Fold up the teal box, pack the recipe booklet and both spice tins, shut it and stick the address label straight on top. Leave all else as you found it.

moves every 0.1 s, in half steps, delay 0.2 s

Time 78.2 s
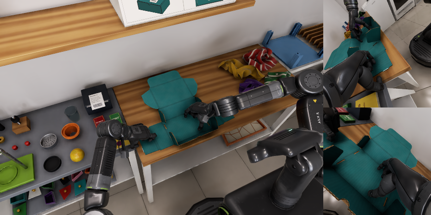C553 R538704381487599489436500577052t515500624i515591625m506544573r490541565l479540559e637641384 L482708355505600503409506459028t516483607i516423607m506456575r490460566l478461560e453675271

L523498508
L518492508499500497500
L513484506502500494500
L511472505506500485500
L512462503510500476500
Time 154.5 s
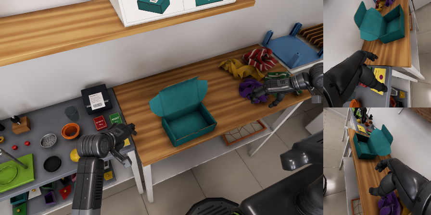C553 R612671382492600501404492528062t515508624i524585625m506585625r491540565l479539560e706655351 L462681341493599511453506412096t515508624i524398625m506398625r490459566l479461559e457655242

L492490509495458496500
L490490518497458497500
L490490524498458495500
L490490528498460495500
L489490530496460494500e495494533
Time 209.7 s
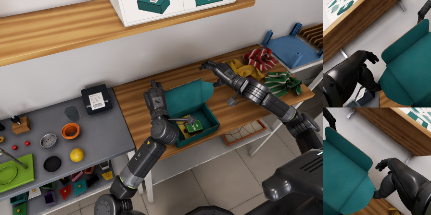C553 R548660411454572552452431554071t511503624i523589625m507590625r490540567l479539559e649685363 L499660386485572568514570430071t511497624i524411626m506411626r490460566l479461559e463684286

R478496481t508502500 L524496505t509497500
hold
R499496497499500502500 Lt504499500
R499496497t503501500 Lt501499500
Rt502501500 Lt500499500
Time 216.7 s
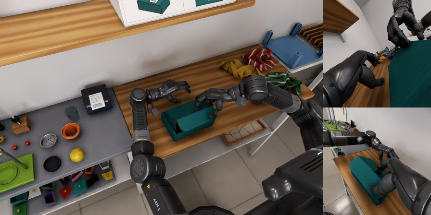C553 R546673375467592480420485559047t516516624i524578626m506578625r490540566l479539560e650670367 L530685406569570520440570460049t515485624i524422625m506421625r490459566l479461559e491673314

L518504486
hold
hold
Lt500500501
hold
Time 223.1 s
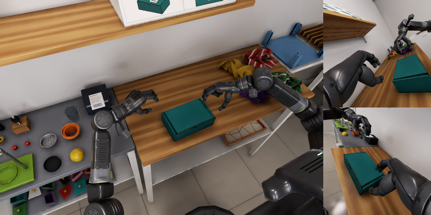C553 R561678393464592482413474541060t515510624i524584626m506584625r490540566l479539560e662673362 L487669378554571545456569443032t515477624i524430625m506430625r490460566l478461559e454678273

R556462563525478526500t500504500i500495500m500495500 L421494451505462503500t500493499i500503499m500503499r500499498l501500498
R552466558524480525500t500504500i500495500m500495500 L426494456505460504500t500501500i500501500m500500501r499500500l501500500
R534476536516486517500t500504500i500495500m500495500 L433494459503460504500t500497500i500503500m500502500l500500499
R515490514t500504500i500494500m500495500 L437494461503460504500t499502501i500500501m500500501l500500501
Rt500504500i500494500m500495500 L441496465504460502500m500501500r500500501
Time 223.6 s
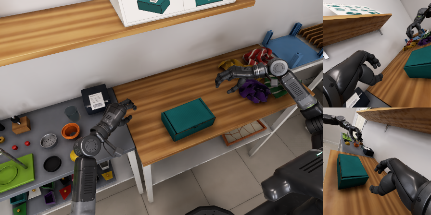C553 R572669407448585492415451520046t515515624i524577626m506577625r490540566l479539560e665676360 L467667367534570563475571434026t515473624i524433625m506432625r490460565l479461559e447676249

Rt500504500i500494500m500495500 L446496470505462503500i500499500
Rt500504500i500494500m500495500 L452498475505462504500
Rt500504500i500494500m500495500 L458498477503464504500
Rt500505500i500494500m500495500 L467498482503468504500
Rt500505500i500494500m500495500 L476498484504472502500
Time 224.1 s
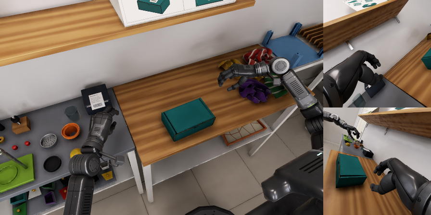C553 R572669407448585492415450519032t515521625i524568626m506569625r490540566l479539560e665676360 L453667361510569572495573432026t515474625i524433625m506433625r490460566l479461560e445667233

Rt500505500i500494500m500495500 L481498489504474502500
Rt500505500i500493500m500495500 L481498489504470502500
Rt500505500i500493500m500495500 L478498490503464504500
Rt500505500i500493500m500495500 L482498491505460504500
Rt500505500i500493500m500495500 L486496493505460504500
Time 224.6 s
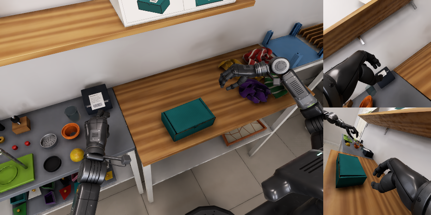C553 R572669407448585492415450519016t515528625i524558626m506561625r490540566l479539560e665676360 L446667358490567574511574434026t515474625i524433625m506433625r490460566l479461560e446670230

Rt500505500i500494499m500495500 L484506510505468503500
Rt500506500m500495500 L477522533504478502500
Rt500506500m500494500 L473538556
Rt499506500 L473546569
Rt499506500 L473546574
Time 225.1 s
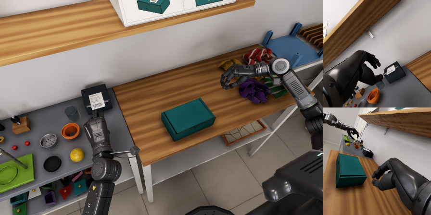C553 R572669407448585492415450519000t516536625i524550625m506553626r490540566l479539560e665676360 L441671363472564571524577440026t515474625i524433625m506433625r490460566l479461560e449683239

Rt500502499m500499499 L474548572e517528566
Rt501506497i499498499m500497498r500500499l500500499 L481534553
Rt501510496i498495498m499495497r500500497l500500497
Rt501511496 L501500503
Rt500504500i500498500m500498500r500500497l501500497
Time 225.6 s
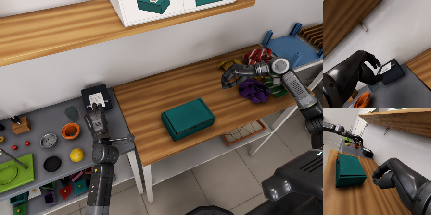C553 R572669408448585492415450519000t515541624i523550625m506550625r490540565l479539558e665676360 L435681377472564571524577440026t515474625i524433625m506433625r490460566l479461560e452689252

Rr500500497l500500498
Rt501503499l500501498 L496504503
Rt500503499i499499499m500499499r500501498 L490516515500498500500
Rr500501500l500500501 L486528529
Rt500504499i499499499r500500501 L484530539500498500500
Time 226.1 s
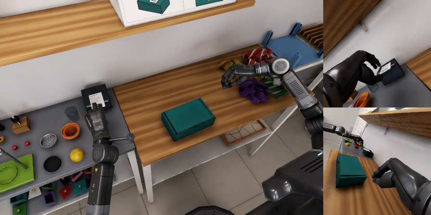C553 R572669407448585492415450519000t515541624i524550626m506550625r490541561l479540555e665676360 L435682378472564571524577440026t515474625i524433625m506433625r490460566l479461560e453689253

Rm500498499l500500501 L483524541
L484514539
Rr500501499l501500499 L485508535
L487504532
L488500525
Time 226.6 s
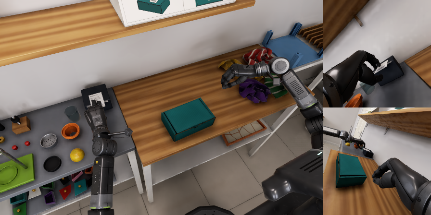C553 R572669408448585492415450519000t515541624i523550625m507550625r490541562l478540556e665676360 L430688388471564571524576440026t515474625i524433625m506433625r490460566l479461560e456692263

L493498514
hold
hold
Lt500495500i500504500m500504500
L501498498t500493500i500505500m500505500
Li500505500m500505500
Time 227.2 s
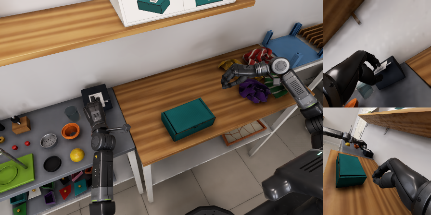C553 R572669407448585492415450519000t515541624i523550625m507550625r491542561l479540555e665676360 L429688392471564571524577440026t515474625i524433625m506433625r490460566l479461560e457691266

Lt500494500i500505500m500505500
Lt500494500i500505500m500505500
Lt500494500i500505500m500505500
Lt500494500i500506500m500506500
Lt500494500i500506500m500501500
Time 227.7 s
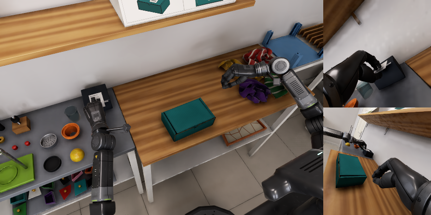C553 R572669408448585492415450519000t515541624i523550625m507550625r491542561l479540555e665676360 L429688392471564571524577440008t515464625i524441626m506441626r490460566l479461560e457691266

Lt501496498i500502499m500502498
Lt501492496i499503497m500504497r500499498l500500498
Lt501489495i498506497m500506497r500500497l501500497
Lt501492497
Lr500500497l501499497
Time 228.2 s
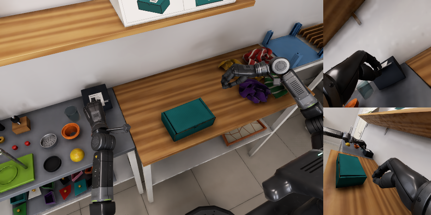C553 R572669408448585492415450519000t515541624i523550625m507550625r491542561l479540555e665676360 L429688392471564571524577441000t515458623i524443625m506443625r490460565l479461559e457691267

Lr500500497
Ll500500498
Lr500500497l500500498
Ll500500498
Lt501495498r500499497l500499498
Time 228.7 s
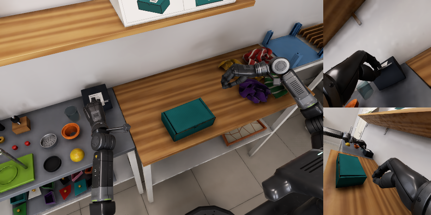C553 R572669407448585492415450519000t515541624i523550625m507550625r491542561l479540555e665676360 L429688392471564571524577441000t515457623i523444625m507443625r490460561l479460555e457691267

L501496498
L501488498r500499498l500499498
L502478496
L503470493t501494498i499506498r500499499
L504460487i499505498l500499499
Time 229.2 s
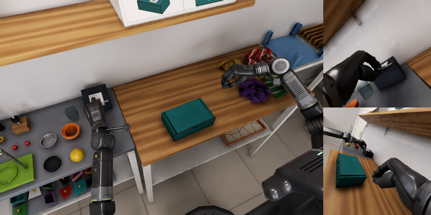C553 R572669408448585492415450519000t515541624i523550625m507550625r491542561l479540555e665676360 L429687392471564571525577441000t515458623i523444625m507444625r490459558l478459552e457690267

L507454481r500499499
L510444474t500494498r499499499
L515438465r499499499e479470474
L517428455e476464466
L520424450e477462465
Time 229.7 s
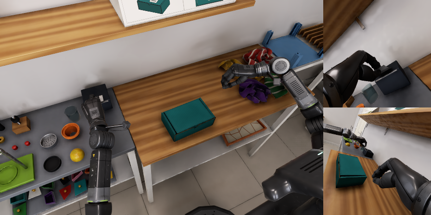C553 R572669407448585492415450519000t515541624i523550625m507550625r491542561l479540555e665676360 L430677388471564571524577441000t515457623i523446625m507445624r490458556l478458551e453685263

L517442459e484472474
Le493486488
hold
L500498500
hold
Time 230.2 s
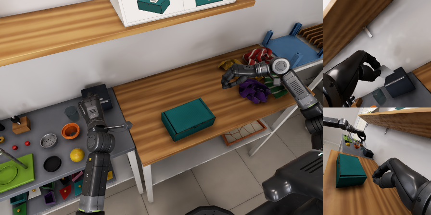C553 R573669407448585492415450519000t515541624i523550625m507550625r491542561l479540555e665676360 L434664380471564571524577441000t515457623i523446625m507445624r489458556l478458551e449679257

R497498496 L513496491
R489500495 L550498475504498502500
R480504490 L588500460
R475506488 L611498454505498503500
R475508488 L612496456505498503500
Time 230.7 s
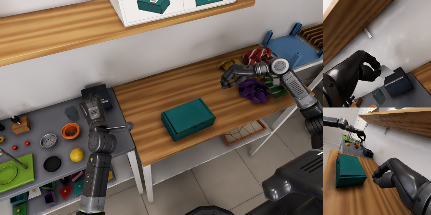C553 R572669407448585492415450519000t515541624i523550625m507550625r491542561l479540555e665676360 L437664379471564571525577441000t515457623i523446625m507445624r489458556l478458551e450680256

R474508490 L615500460507498503500e517534506
R473508491 L617500465507498503500e519534520
R472506489 L620500471505498503500e527538537
R474506490 L617500478505498503500e535540552
R474506490 L621500485505498503500e544542566
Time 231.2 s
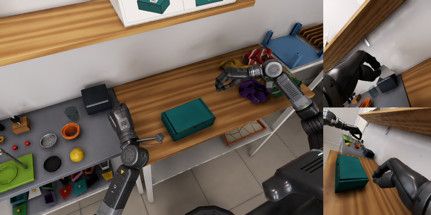C553 R564672405448585492415451519000t515541624i523550625m507550625r491542561l479540555e661678361 L467664368467559574523581446000t515457623i523446625m507445624r489458556l478458551e454691257

R474508490 L621500489507498503500e552542576
R473508487 L621500498507498503500e563540586
R474506490 L619500506507498503500e573536588
R474504490 L617500514507498503500e579530589
R472506489 L615502520505498503500e584524585
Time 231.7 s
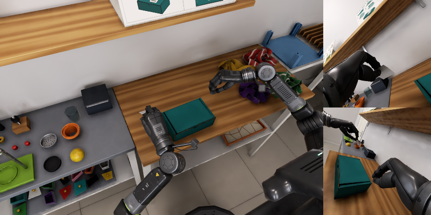C553 R558674403449585492415451519000t515541624i523550625m507550625r491542561l479540555e658679362 L496665366464554576522584451000t515457623i523446625m507445624r489458556l478458551e468701276

R472506489 L601506524504498502500e579516571
R472504489 L587510526e571512556
R473506487 L573520528502500501500e561512540
R473508487 L566528529e554512530
R472506489 L562532532e552512525
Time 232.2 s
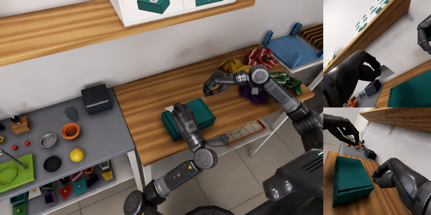C553 R551676401448585492415450519000t515541624i523550625m507550625r491542561l479540555e654680363 L521666372462550578522586454000t515457623i523446625m507445624r489458556l478458551e486706292

R476504491 L555530529e546508520
R484502492 L534518516e528504511
Le509500504
hold
hold
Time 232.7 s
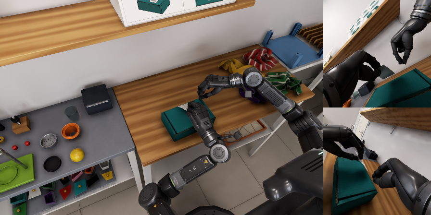C553 R546678399448585492415450519000t515541624i523550625m507550625r491542561l479540555e652681364 L533673379462550578521587455000t515457623i523446625m507445624r489458556l478458551e495707296

Lt499495499r500499500
hold
R497498496 L499502497
R488502492 L499516497t500494498m499504499
R478506485 L500532496
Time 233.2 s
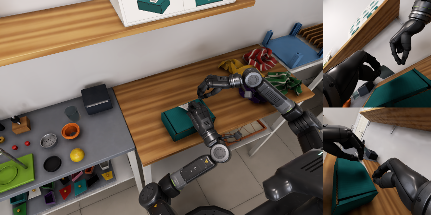C553 R546678399448585492415450519000t515541624i523550625m507550625r491542561l479540555e651681364 L533673379462550578521587455000t514458624i523446625m507445624r490457556l478458551e495707296

R473508483 L503536490
R471508482500498500500 L506536483
R473506483 L509532478
R476506484 L508530479e501514485
R486502489 L504516487e498506495
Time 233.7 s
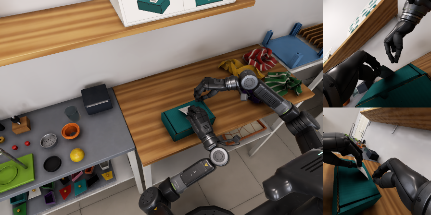C553 R541680396448585491415450518000t515541624i523550625m507550625r491542561l479540555e648683364 L534681377462550578522587455000t514458624i523446625m506446625r490457556l478458551e495712291

R494500495
hold
hold
L501496498500492500500
L504498500501488498500
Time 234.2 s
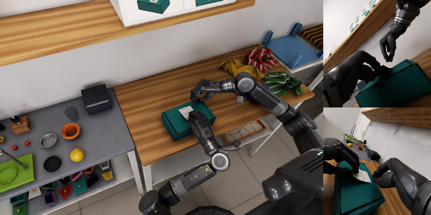C553 R539681395448585491415450518000t515541624i523550625m507550625r491542561l479540555e647683365 L535684375462550578521587455000t514458624i523446625m506446625r490457556l478458551e495713291

L504498500
L501498498500496500500
hold
hold
hold
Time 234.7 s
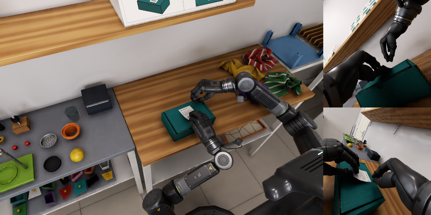C553 R539681395448585491415450518000t515541624i523550625m507550625r491542561l479540555e647683365 L536684375458550576524587456000t514458624i523446625m506446625r490457556l478458551e498713292

R497496496499490488500t500502499i500499500m500500499
R495496493498478477500t500495500i501507501m500507500r499500502l500500502
R491496491496470471500t500487500i502514500m500514500r500498503
R488500488494470471500t500484500i501516500m500512500r500498504
R489500486494472471500t500488500i499512499m500512500r500499503l500500502
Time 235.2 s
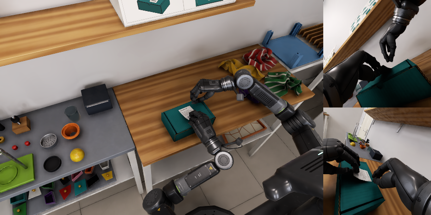C553 R538681394458590486409459511000t515539624i524553626m507554625r490541562l479540556e641679368 L536684375458550576524587456000t514458624i523446625m506446625r490457556l478458551e498713292

R488502483497472470500i499506500
R485504484497470470500r500501501l500500502
R482508482496470471500
R483514481496476476500l500499501e443468504
R485524481498482481500
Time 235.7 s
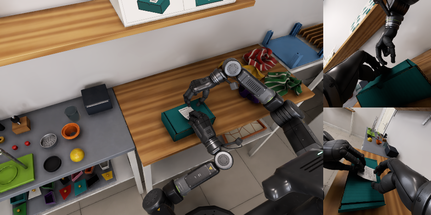C553 R537682391486596475402483488028t515525624i524568625m507568625r490540566l479540559e625670371 L536684375458550576524587456000t514458624i523446625m506446625r490457556l478458551e498713292

R491528487 L501498498
R496528494500496496500
R499518497
hold
hold
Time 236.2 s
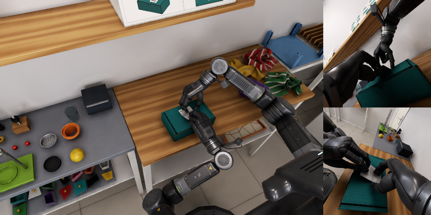C553 R535687388499596473403493478028t516526624i524568625m507569625r490540566l478539560e619668371 L536684375458550576524587456000t514458624i523446624m506446625r490457556l478458551e498713292

hold
Rt499499501
Lt500496499i500502499m500502499
Rt498499501 L499496497t500501500i500500501m500501500
Li500499500m500499500
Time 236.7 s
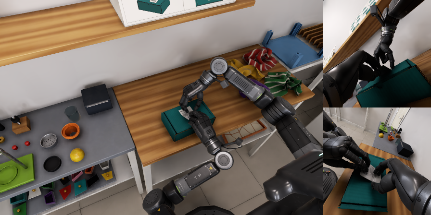C553 R535687388500596473403494478027t516526624i524568625m507569625r490540566l478539560e619667371 L536684375458550576524587456000t514458624i523446625m506446625r490457556l478458551e498713292

Lt500502500i500498500m500498500
L498496499t500502500i500497500m500497500
Rt497498501 Lt500503500i500496500m500496500
Lt500508500i500495500m500495500r500502503l501501503
Lt501509500r500501503l500501503
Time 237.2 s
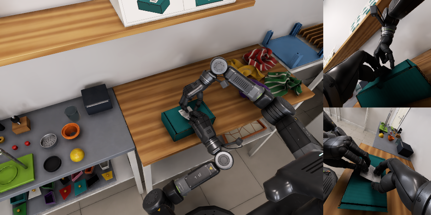C553 R535687388500596473403494478028t516526624i524568625m507569625r490540566l478539560e619667371 L536684375458550576524587456002t514460624i523444625m506443625r490457556l478458551e498713292

Lt501509500r500502506l501502506
Lt502506500r500500504l500501504
Rt497498500 L501498494r500501503l500500503
L504498487r500500502l500500502
L510496478t501499500r500500502
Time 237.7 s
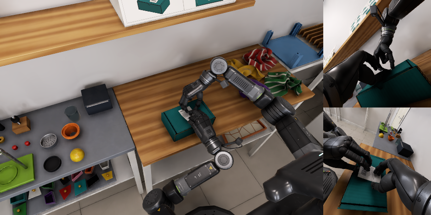C553 R535687388500596473403494478028t516526625i524568625m507569625r490540566l478539560e619667371 L536684375458550576524587456017t514471624i523439625m506439625r490459562l478460557e498713292

Rt496498500 L510496474t500498501r500500502
L510496474r500500502l501500501
L509496476t500497501
L510496478r500501501
Lt500498500r500501501l500501501e500500500
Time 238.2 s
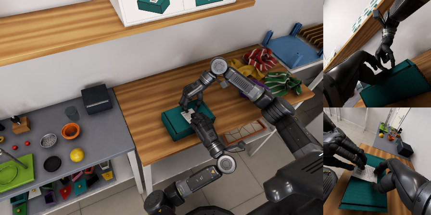C553 R535687388500596473403494478028t515525624i524568625m507569625r490540566l478539560e619667371 L538683370458550576524587456016t516470625i523439625m506439625r490459565l478460559e500714291

L501500494t499498499
hold
hold
L498498499
Rt497499501
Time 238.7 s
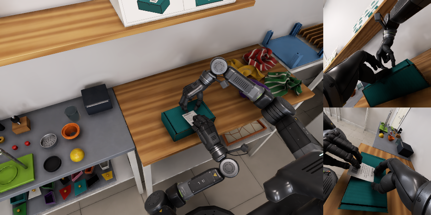C553 R535687388500596473403494478028t515525624i524568625m507569625r490540566l478539560e619667371 L539683368458550576524587456013t515467624i523439625m506439625r490460566l478461560e500714291

hold
L499498502
Lt500501500
hold
hold
